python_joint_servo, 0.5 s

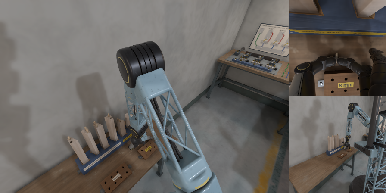R joints -27 42 -7 130 -21 -4 99, 560 174 10, 21 3 -98, 55 -83 10, 2, tips 0 -17 158, 30 101 173, 0 8 161, -30 105 171. Torso joints 466. Base. Camera 25 193 908, 76 -10 -64, -13 -99 0
arm.servo_j([-0.467, 0.731, -0.120, 2.275, -0.358, -0.074, 1.720])
arm.gripper.move(0.002)
arm.move_thumb(0.000, -0.017, 0.158)
arm.move_index(0.030, 0.101, 0.173)
arm.move_middle(0.000, 0.008, 0.161)
arm.move_ring(-0.030, 0.105, 0.171)
torso.move(0.466)
base.move(0.000, 0.000, 0.000)

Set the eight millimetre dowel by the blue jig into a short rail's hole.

arm.servo_j([-0.409, 0.737, -0.041, 2.196, -0.360, 0.102, 1.719])
arm.gripper.move(0.022)
arm.move_thumb(0.000, -0.024, 0.158)
arm.move_index(0.030, 0.118, 0.162)
arm.move_middle(0.000, 0.021, 0.161)
arm.move_ring(-0.030, 0.121, 0.159)
